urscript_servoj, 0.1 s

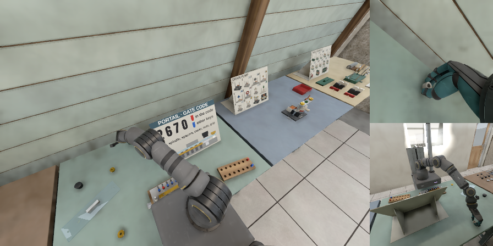R joints -23 69 0 60 -47 26 72, 644 197 14, 0 0 -100, 99 -17 0, 14, tips 13 24 105, 20 49 105, 5 50 106. Torso joints 591. Base. Camera 9 120 762, 59 -33 -74, -49 -87 0
servoj([-0.4038, 1.2122, -0.0084, 1.0465, -0.8266, 0.4502, 1.2556])
rq_move(212)
set_thumb([0.013, 0.024, 0.105])
set_index([0.020, 0.049, 0.105])
set_middle([0.005, 0.050, 0.106])
set_torso([0.591])
set_base([0.000, 0.000, 0.0000])

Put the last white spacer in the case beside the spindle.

rq_move(255)
set_thumb([0.014, 0.032, 0.103])
set_index([0.019, 0.047, 0.105])
set_middle([0.005, 0.049, 0.105])
